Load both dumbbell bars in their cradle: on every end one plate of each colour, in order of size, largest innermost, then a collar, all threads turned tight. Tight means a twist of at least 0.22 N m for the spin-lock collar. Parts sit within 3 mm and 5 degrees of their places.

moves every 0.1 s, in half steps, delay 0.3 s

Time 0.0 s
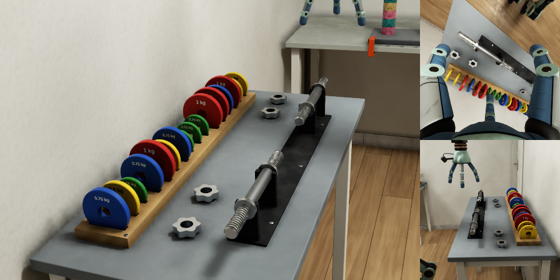C525 R575586608500600501470501404142t500418647i571541647m429541647e640508552

hold
B502502499
B507507498
B515513496
B522520494
B528525493
B533530491
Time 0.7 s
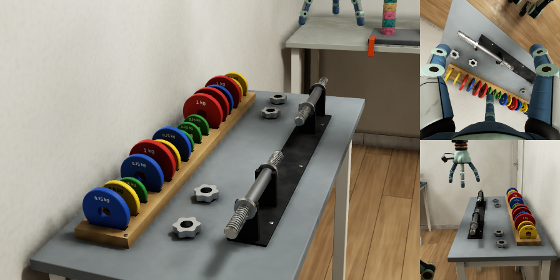C525 R572586607500600501470501405142t500418647i571541647m429541647e637508551

B536532490
B537534490
B536533490
B535532490
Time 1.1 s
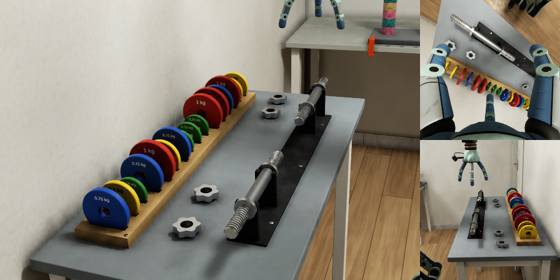C525 R557586602500600501467501405142t500418647i571541647m429541647e620508544

B533529491
B528525493
B522520494
B515514495
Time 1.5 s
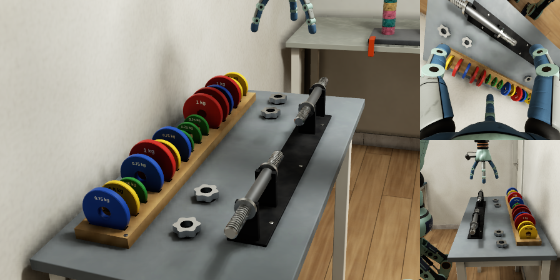C525 R540586596500600501465501406142t500418647i571541647m429541647e602508536

B508507498
hold
hold
hold
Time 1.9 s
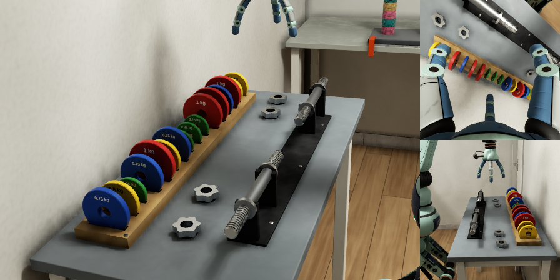C525 R531586594500600501463501407142t500418647i571541647m429541647e593508533

hold
hold
hold
hold
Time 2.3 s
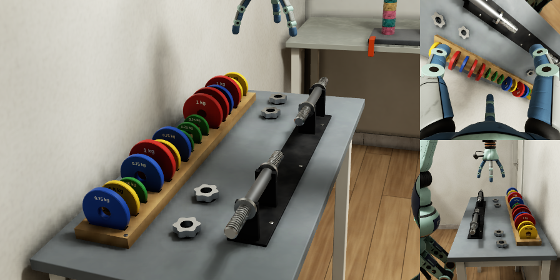C525 R532586594500600501463501407142t500418647i571541647m429541647e593508533

R490504515t500505500i495497500m505497500
R480508531t500512500i490494500m510494500
R474516539t500511500i490494500m510494500
R474520536t500509499i491495499m509495499
R475524535t500506500i491495500m509495500
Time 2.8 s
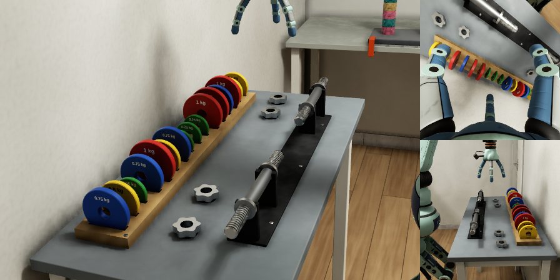C525 R530587596500600501463501407140t500422647i567539647m433539647e591510536

R475526535t500505500i490495500m510495500
R474528536t500506500i490494500m510494500
R474528536t500507500i490494500m510494500
R475528535t500508500i490494500m510494500
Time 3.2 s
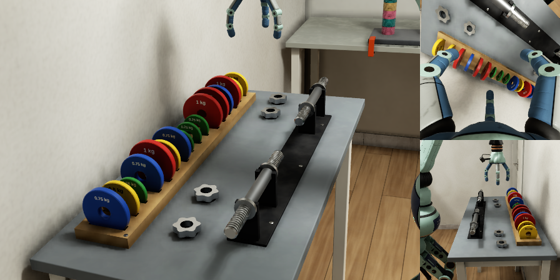C525 R525591604500600501463501407112t500434647i555532647m445532647e584515543

R475528535t500508500i490494500m510494500
R475528535t500508500i490494500m510494500
R477528533499500501500t500509500i490494500m510494500
R478530535t500509500i489494500m511494500
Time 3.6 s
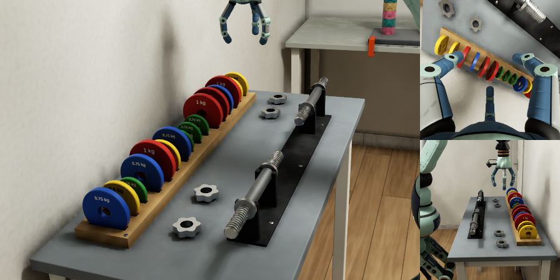C525 R519598612500600501463501407087t500443647i542524647m458524647e578522550

R478530535t500511500i489494500m511494500
R477532533t500512500i495497500m505497500
R478532532t500512500i495497500m505497500
R478534532t500512500
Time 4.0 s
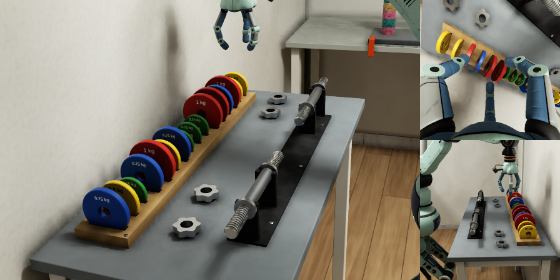C525 R514604619500600500463500407061t500454647i530517647m470517647e573530557

R480534531t500506498i489494496m511494496
R481534526t500504500i499500500m501500500
R484532521t500507498i493496497m507496497
R491520511t500514495i487492493m513492493
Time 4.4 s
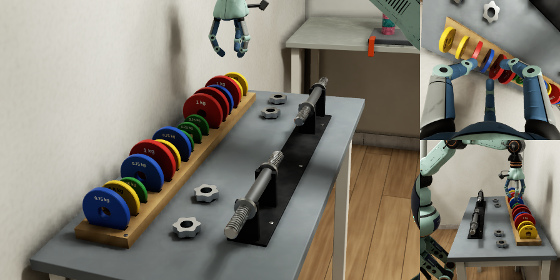C525 R509611626500600500463500407041t500469647i524514647m476514647e568540564

Rt500500501i504502501m496502501
hold
Rt500493503
hold
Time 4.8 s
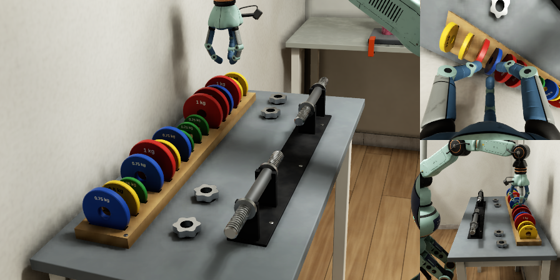C525 R507617630500600500463500407017t500480643i513507642m487507642e566545567

hold
hold
hold
hold
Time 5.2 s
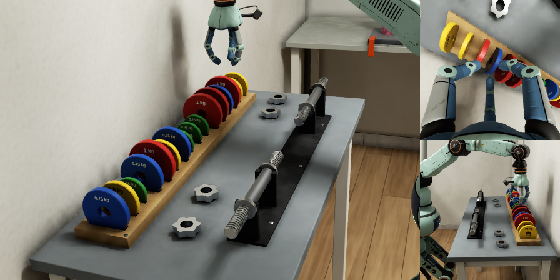C525 R507616630500600500463500407038t500473647i523514646m476514646e566545566

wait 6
R493516510
R484532518
R480544522
R478546521500502500500
R483546517
R487544512t500505500i496498500m504498500
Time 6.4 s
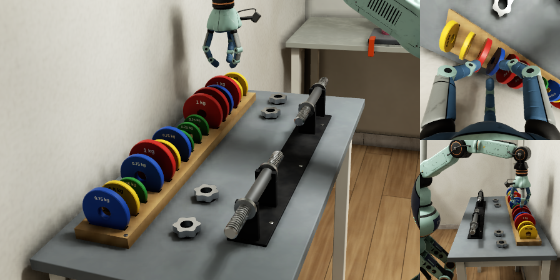C525 R505621632500600500463500407038t500473647i523514646m476514646e564553570

R493540507
R497536503t500505500i496498500m504498500
R500520500t500505500i496498500m504498500
Rt500505500i496498500m504498500
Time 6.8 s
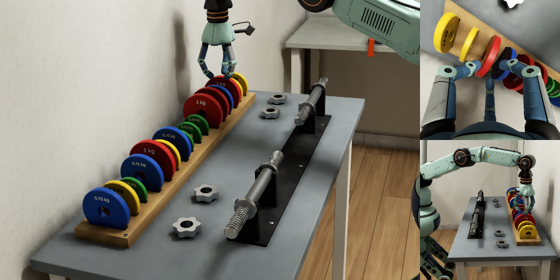C525 R501631635500600500463500407034t500475647i522513646m478513646e561563573

Rt500500499i496498500m504498500
Rt500498500i496497500m504497500
Ri496497500m504497500
R500500500i496497500m504497500
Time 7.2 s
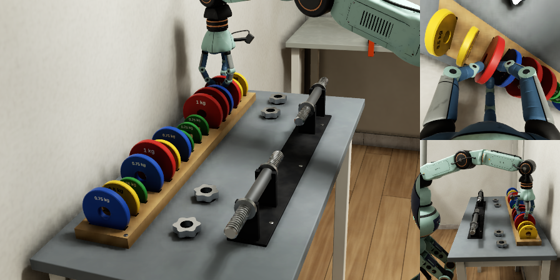C525 R501634635500600500463500407024t500481647i517510646m483510646e561563573

Ri496498500m504498500
Ri496498500m504498500
Ri495497500m505497500
Ri495497500m500499500
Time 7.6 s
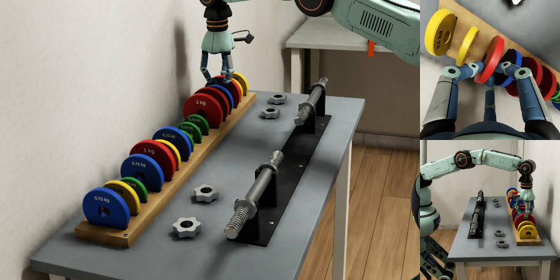C525 R501634635500600500463500407019t500478647i513507647m487507647e561563573

Ri495496499
Ri494496499
Rt500512495i487491491m514491492
Rt500523489i475484479m527484480
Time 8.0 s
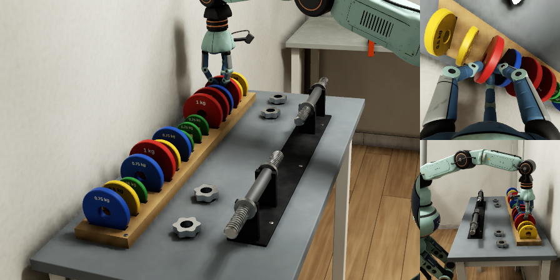C525 R501634635500600500463500407014t500477647i509506648m490506647e561563573

Rt500531482i470480468m533481470
Ri470481469
R500496500m531481471
R500472500
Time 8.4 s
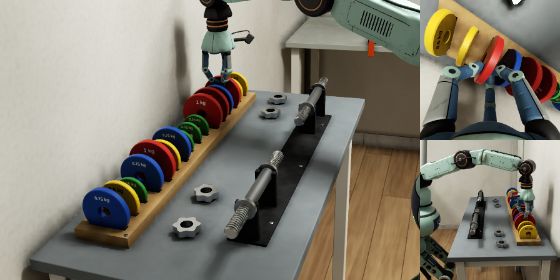C525 R501634635500600500463500407006t500479646i504504645m494504645e561563573

R506446500m531481471
R526428498
R548422493
R555436494
R555454500
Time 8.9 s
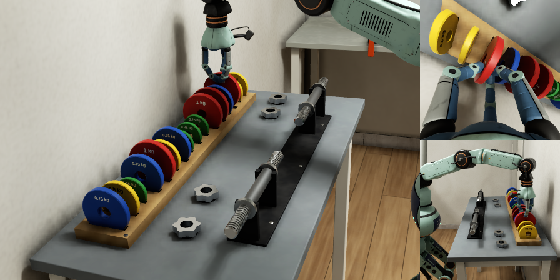C525 R502628635500600500463500407006t500480646i504504645m494504645e563558572

R555468505
R556470510
R558474511
R556480512
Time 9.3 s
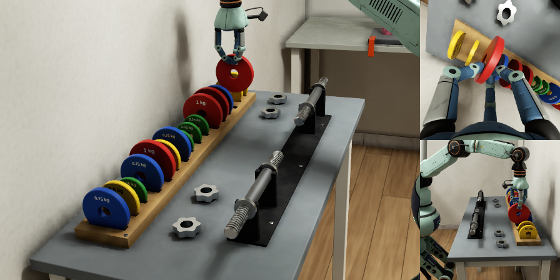C525 R514618635500600500463500407006t500480646i504504645m494504645e570543569

R558482514
R559484515
R562488518
R562490521
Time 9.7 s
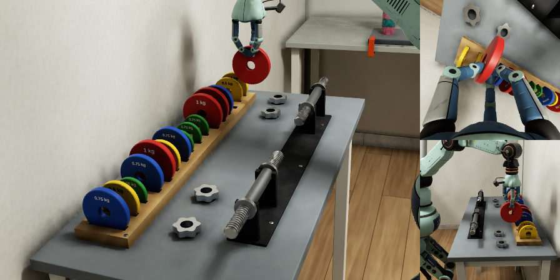C525 R526614638500600500463499407006t500480646i504504645m494504645e577536568

R562492521
R562496521
R562498521
R562500521
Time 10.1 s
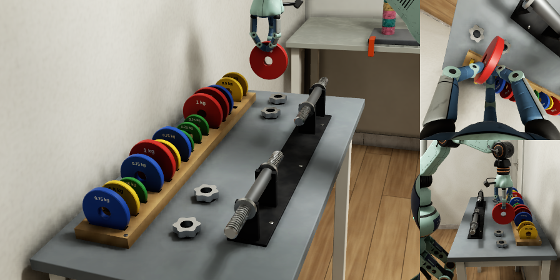C525 R539612642500600500463499407006t500480646i504504645m494504645e583532569

R559500521
R558504520
R553508518
R553510518
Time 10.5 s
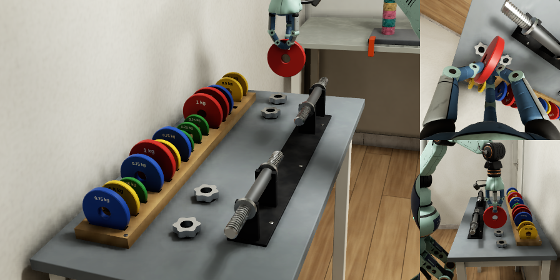C525 R553614647500600499463499407006t500480646i504504645m494504645e588531570

R551512515
R546516514
R539522506
R530522502
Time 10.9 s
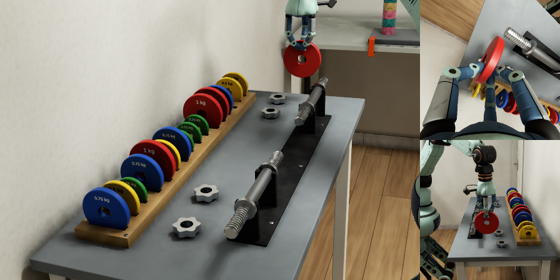C525 R564617652500600499463499407006t500480646i504504645m494504645e593531573

R516512499
hold
hold
hold
